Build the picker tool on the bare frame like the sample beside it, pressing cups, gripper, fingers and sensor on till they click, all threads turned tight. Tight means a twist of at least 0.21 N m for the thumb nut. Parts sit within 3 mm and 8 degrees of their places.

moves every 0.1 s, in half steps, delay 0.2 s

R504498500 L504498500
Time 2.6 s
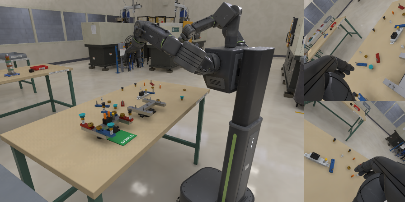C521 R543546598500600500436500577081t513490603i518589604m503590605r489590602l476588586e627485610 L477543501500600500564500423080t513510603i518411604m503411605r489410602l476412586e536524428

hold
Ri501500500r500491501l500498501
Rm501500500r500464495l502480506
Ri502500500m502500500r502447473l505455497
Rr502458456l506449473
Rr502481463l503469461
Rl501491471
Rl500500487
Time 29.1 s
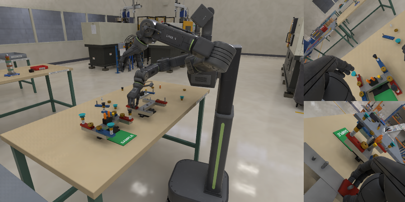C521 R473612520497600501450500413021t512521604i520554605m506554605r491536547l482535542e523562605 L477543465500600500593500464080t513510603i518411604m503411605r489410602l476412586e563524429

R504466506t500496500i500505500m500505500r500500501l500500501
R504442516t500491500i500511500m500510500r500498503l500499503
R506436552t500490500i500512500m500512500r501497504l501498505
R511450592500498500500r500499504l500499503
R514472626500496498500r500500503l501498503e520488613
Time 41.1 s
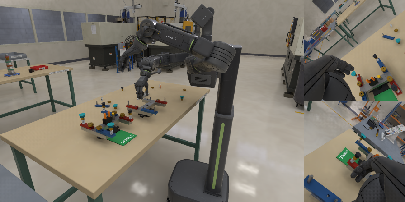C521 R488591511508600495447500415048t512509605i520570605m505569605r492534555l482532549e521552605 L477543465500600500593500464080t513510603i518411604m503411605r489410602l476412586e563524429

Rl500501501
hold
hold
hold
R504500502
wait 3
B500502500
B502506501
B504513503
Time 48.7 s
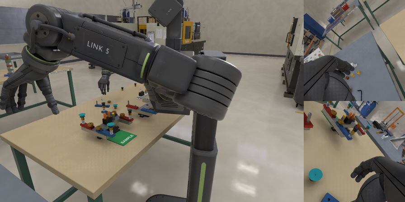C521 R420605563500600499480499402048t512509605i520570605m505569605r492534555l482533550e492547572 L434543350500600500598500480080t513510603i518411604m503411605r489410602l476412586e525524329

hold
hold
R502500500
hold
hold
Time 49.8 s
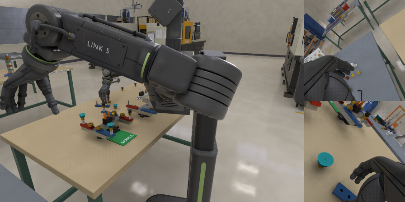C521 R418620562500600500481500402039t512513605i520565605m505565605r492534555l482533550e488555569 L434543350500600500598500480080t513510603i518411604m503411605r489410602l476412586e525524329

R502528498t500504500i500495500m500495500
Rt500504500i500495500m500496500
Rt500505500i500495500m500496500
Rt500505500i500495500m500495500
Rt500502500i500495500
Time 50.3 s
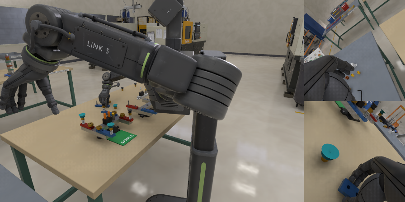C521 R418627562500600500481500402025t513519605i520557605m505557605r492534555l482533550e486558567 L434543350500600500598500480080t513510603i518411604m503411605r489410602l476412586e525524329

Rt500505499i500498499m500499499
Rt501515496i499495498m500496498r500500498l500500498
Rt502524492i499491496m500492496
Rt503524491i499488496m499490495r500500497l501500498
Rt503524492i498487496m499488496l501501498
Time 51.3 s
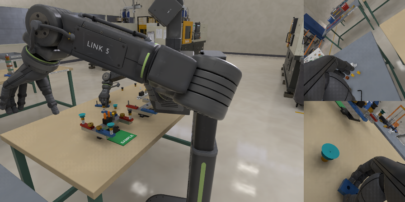C521 R418627562500600500481500402018t513523604i519554605m505554605r492534551l482534546e486558567 L434543350500600500598500480080t513510603i518411604m503411605r489410602l476412586e525524329

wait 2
R516476497500502500500t502524491r500501499l500501499e519478517
R534454497500504500500
R568442498502508502500
R596444495500512502500
R616450494500516502500r500501499
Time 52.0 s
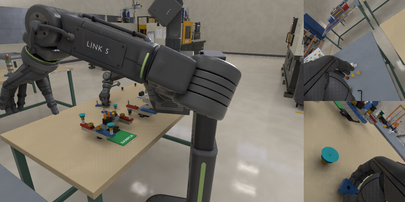C521 R420624561500600500480500402018t513523604i519554605m506554605r492535548l482535544e489556570 L433543350500600500598500480080t513510603i518411604m503411605r489410602l476412586e525524329

R624454492500516502500
R626458492500516502500
R628460492500516502500
R628460492498518502500
R628460492498518502500
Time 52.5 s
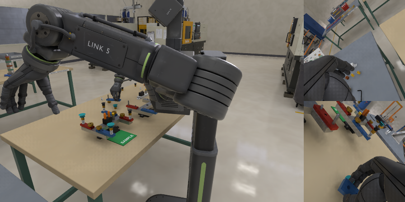C521 R442614560498600502471501404018t513523604i519554605m506554605r492536547l482535543e517548581 L434543350500600500598500480080t513510603i518411604m503411605r489410602l476412586e525524329

R626460492498516502500e641480482
R626460492500516502500e643484471
R626460492500516500500e643486460
R628462492500516500500e642488446
R628466492500518500500
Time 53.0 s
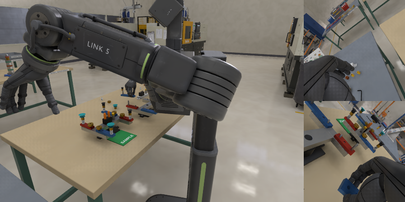C521 R468606559496600502459500409018t513523604i519554605m506554605r492536547l482535543e547543579 L434543350500600500598500480080t513510603i518411604m503411605r489410602l476412586e524524329

R622476492498516502500
R594500493500512502500
R558522496
R526526499500504498500
R508518502
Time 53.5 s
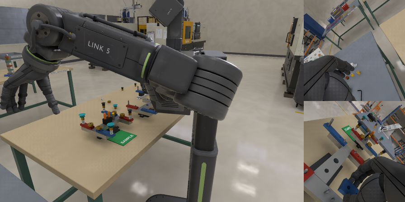C521 R493600557495600503449499414018t513523604i519554605m506554605r492536547l482535543e575540566 L434543350500600500598500480080t513510603i518411604m503411605r489410602l476412586e524524329

hold
R502502500500500500500
hold
R502498500
hold
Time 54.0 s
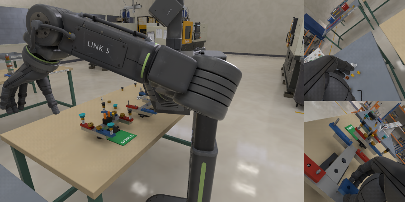C521 R496604557495600503447500415018t513523604i519554605m506554605r492536547l482535543e577540564 L434543350500600500598500480080t513510603i518411604m503411605r489410602l476412586e525524329

R498502502
R498506500
R496510500500500502500
R496512500
R498514500
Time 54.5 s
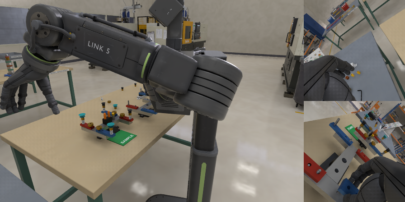C521 R496604557495600503447500415018t513523604i519554605m506554605r492536547l482535543e577540564 L434543350500600500598500480080t513510603i518411604m503411605r489410602l476412586e525524329

R500514500t501523492i499488496
R500514500
R500514500
R500514500
R500514500
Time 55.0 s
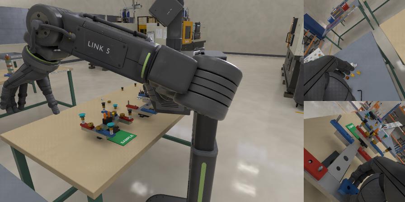C521 R495607557494600503447499415018t512523604i520554605m506554605r492536547l482535543e576540565 L434543350500600500598500480080t513510603i518411604m503411605r489410602l476412586e525524329

R500514500500500502500
R500514500
R500514500
R500514500
R500512500
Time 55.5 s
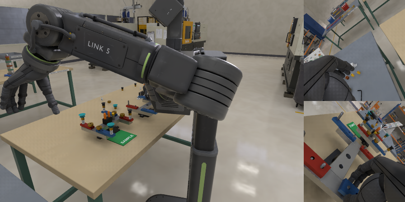C521 R495610557494600502447499415018t512523604i520554605m506554605r492536547l482535543e575541566 L434543350500600500598500480080t513510603i518411604m503411605r489410602l476412586e525524329

hold
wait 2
Rt502518494i499491497m499491496
R500498500t501506499i500497499m500497499
Rt500499500i500501500m500501500
R500496500t500499500i500501500m500501500
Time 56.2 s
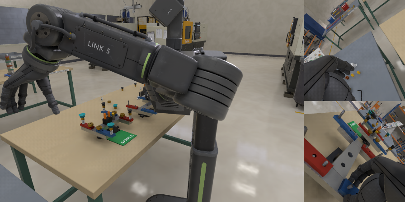C521 R495612557494600503447499415019t512522604i520554605m506554605r492536547l482535543e575541566 L434543350500600500598500480080t513510603i518411604m503411605r489410602l476412586e525524329

R500496500t500499500i500502500m500502500
R500492500t500498500i500502500m500502500
R500472500t500495500i500506500m500505500r500500501l500500501
R500448500t500491500i500511500m500510500r500499504l500499503
R500418500t500489500i500513500m500513500r500499503e519496483
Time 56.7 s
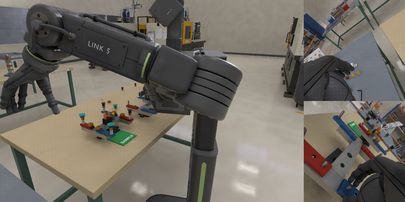C521 R495611557494600503447499415025t512519605i520557605m506557605r492536547l482535543e575541566 L434543350500600500598500480080t513510603i518411604m503411605r489410602l476412586e525524329

R502400500m499509500r500499505l501498503e521496481
R502404500l501499503e516500486
R502422500r500499504l501499502
R500452500r500500502
Rr500500502l500500501
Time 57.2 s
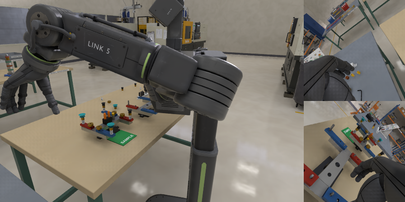C521 R495596557493600503447499415049t512508605i520570605m505570605r492534553l482533548e579540563 L434543350500600500598500480080t513510603i518411604m503411605r489410602l476412586e525524329

Rl500500501
R500498500l500500501
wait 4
R498502500
hold
hold
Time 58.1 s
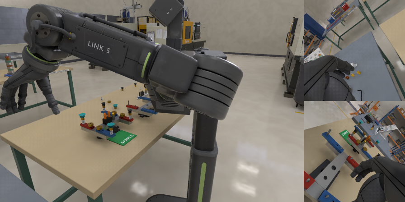C521 R495590557493600503447499415050t512507605i520570605m505570605r492534556l482532550e579540562 L434543350500600500598500480080t513510603i518411604m503411605r489410602l476412586e525524329

hold
hold
Rt501499500i499503500m500496499
Rt501493501i497509501m499484491
Rt500487500i494515500m499469473
Rt500485498i494514498m500473466
